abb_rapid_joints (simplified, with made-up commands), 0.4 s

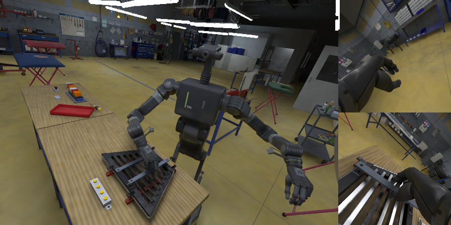R joints 36 29 -39 97 72 -72 -38, 445 -67 942, 3 12 -99, 22 97 12, 17, tips 14 34 125, 22 67 127, 3 65 126, -10 40 66, -22 39 59. L joints -42 47 54 118 57 -48 8, 332 566 1042, 36 9 -93, -90 -24 -37, 23, tips 16 -28 125, 24 -65 126, 6 -65 125, -10 -40 66, -22 -39 60. Torso joints 392. Base. Camera 1014 218 1587, -84 -35 -43, -44 88 15
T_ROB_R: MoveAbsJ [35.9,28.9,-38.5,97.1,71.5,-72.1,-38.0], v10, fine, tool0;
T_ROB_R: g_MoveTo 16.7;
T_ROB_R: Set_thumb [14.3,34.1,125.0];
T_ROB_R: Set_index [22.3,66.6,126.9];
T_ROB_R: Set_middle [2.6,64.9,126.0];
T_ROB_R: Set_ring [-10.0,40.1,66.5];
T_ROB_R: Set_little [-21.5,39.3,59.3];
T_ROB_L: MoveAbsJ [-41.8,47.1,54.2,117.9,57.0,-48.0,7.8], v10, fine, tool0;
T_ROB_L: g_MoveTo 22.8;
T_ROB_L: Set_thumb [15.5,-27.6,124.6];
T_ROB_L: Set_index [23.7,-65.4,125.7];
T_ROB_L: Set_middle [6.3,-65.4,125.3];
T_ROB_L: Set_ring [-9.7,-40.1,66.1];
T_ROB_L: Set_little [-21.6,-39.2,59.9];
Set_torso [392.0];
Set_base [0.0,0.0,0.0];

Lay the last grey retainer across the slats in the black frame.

T_ROB_R: MoveAbsJ [35.1,28.7,-38.9,96.3,71.1,-71.1,-39.0], v30, fine, tool0;
T_ROB_R: g_MoveTo 2.1;
T_ROB_R: Set_thumb [14.2,43.2,122.6];
T_ROB_R: Set_index [22.2,63.9,126.1];
T_ROB_R: Set_middle [3.0,60.0,124.4];
T_ROB_R: Set_ring [-9.9,40.1,65.9];
T_ROB_R: Set_little [-21.0,39.1,59.4];
T_ROB_L: MoveAbsJ [-41.8,47.1,54.2,117.9,57.1,-48.0,7.7], v10, fine, tool0;
T_ROB_L: g_MoveTo 22.7;
T_ROB_L: Set_thumb [15.4,-26.9,124.4];
T_ROB_L: Set_index [23.7,-65.3,125.7];
T_ROB_L: Set_middle [6.1,-65.0,125.3];
T_ROB_L: Set_little [-21.4,-39.2,60.0];
Set_base [0.0,-0.1,0.0];
